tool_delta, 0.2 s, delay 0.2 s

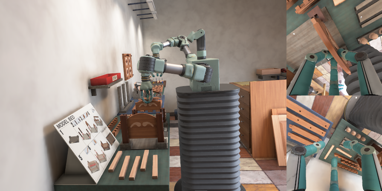R 110 166 1921, 0 100 0, -12 0 -99, 52, tips 0 -34 147, 29 17 147, -29 17 147. L 5 315 1532, 1 100 3, 12 -3 99, 7, tips 0 17 146, 7 -5 143, -7 -5 143. Base. Camera 506, -1 17 98, 100 8 0

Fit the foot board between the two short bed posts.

R500500500500500500501t500500500i500500500m500500500 L499499515500501500493t500482490i500512496m500512496 B500500500
